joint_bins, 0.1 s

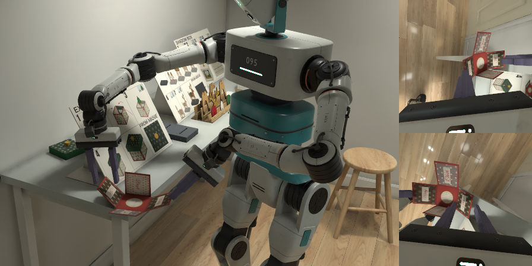R joints 80 20 -85 52 -92 87 -13, 584 -165 78, -9 8 -99, 69 -71 -12, 55. L joints 61 35 -94 119 29 -56 -39, 433 -9 46, 45 -46 -77, 53 -55 64, 0. Torso joints 390. Base. Camera 1179 1036 802, -58 -72 -39, -79 62 3

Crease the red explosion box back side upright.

128 128 128 128 128 128 128 127 128 128 128 128 128 128 128 0 128 128 128 128
